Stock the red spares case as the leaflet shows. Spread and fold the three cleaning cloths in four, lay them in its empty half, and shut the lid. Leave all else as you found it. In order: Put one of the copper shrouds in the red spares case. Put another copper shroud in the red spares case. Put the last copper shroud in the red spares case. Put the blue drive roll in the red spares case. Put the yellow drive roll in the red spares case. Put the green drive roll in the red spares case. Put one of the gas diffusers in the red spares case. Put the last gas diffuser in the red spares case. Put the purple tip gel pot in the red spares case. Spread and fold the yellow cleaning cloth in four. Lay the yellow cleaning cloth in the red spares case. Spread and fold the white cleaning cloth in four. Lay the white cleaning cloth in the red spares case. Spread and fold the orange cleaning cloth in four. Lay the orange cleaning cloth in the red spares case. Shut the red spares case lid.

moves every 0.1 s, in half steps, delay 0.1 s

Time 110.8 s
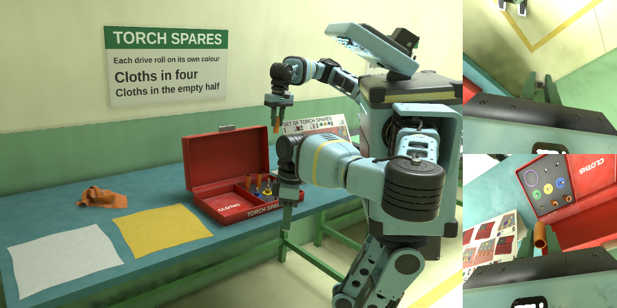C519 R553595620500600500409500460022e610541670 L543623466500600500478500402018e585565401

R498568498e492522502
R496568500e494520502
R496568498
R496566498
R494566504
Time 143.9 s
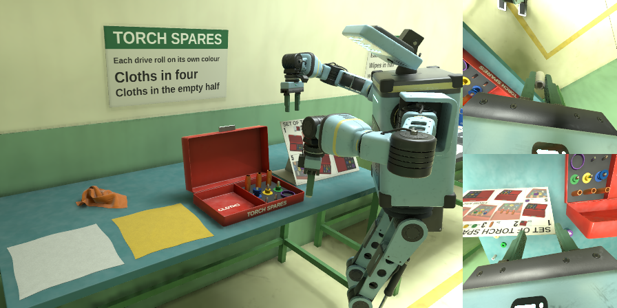C519 R576588664509599489426499433057e630551715 L569623519500600500475500403018e608565453

R543500579498508496500
R543500579498508498500e569504536
R543500579498510498500
R543498579498510496500
R543500579498510496500
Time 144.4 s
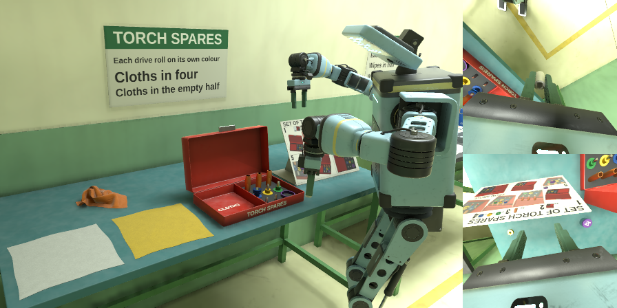C519 R588587685510598486420499440057e649553726 L569623519500600500475500403018e608565453

R541500577496510496500
R543500579496510496500
R543500579498510498500
R543504577498510498500
R540520571498508498500
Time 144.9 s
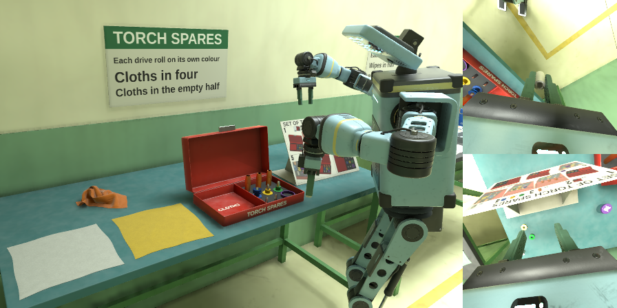C519 R599587706511598481415500448057e665557731 L569623519500600500475500403018e608565453

R536536565498506498500
R533546563498504498500
R535546561498504498500
R535546561500504498500
R533548557500504498500
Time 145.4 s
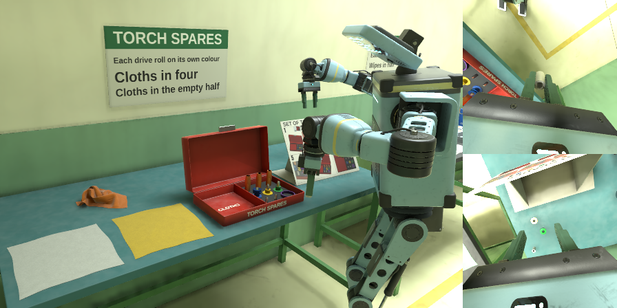C519 R610596724512597478412500453057e678561732 L569623519500600500475500403018e608565453

R523562534
R513576511
R508584497500500500500
R506584496
R506584496
